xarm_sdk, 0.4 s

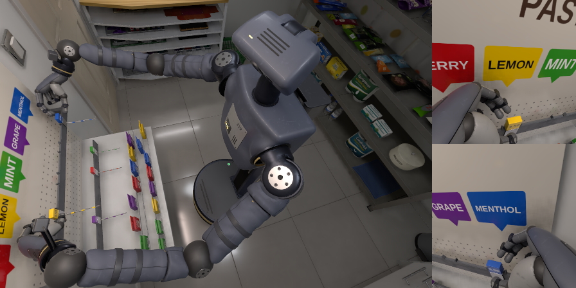R 708 -283 318, 0 70 -71, 100 -1 -1, 30, tips 15 24 124, 24 69 125, 6 69 125, -10 41 63, -21 39 58. L 713 112 316, 0 -72 -70, -100 0 0, 30, tips 15 -24 124, 24 -70 125, 6 -69 125, -10 -40 64, -22 -39 57. Base. Camera 346 311 948, -23 -42 -88, -94 31 9
right.set_servo_cartesian([707.8, -282.7, 318.1, -179.2, -44.6, 88.7])
right.set_gripper_position(265)
right.move_thumb(14.8, 24.4, 124.3)
right.move_index(23.9, 69.4, 125.4)
right.move_middle(5.9, 69.3, 125.3)
right.move_ring(-10.2, 41.0, 63.2)
right.move_little(-21.4, 39.0, 57.8)
left.set_servo_cartesian([712.9, 112.2, 316.5, 179.8, -45.7, -89.6])
left.set_gripper_position(266)
left.move_thumb(15.0, -24.5, 124.2)
left.move_index(23.9, -69.8, 125.4)
left.move_middle(5.8, -69.3, 125.1)
left.move_ring(-10.0, -40.0, 64.2)
left.move_little(-21.9, -39.4, 57.5)
base.move(0.0, 0.0, 0.0)

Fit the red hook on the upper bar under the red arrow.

right.set_servo_cartesian([653.6, -298.8, 328.2, -180.3, -46.1, 89.9])
right.set_gripper_position(270)
right.move_thumb(15.0, 24.2, 124.4)
right.move_index(23.8, 68.9, 125.5)
right.move_middle(5.8, 69.1, 125.2)
right.move_ring(-10.1, 39.9, 65.5)
right.move_little(-20.9, 38.9, 59.0)
left.set_servo_cartesian([681.6, 108.7, 344.6, 179.9, -45.7, -89.7])
left.move_thumb(15.1, -24.5, 124.2)
left.move_index(23.8, -69.9, 125.4)
left.move_middle(5.7, -69.4, 125.1)
left.move_ring(-10.0, -39.9, 65.3)
left.move_little(-20.9, -39.3, 58.9)
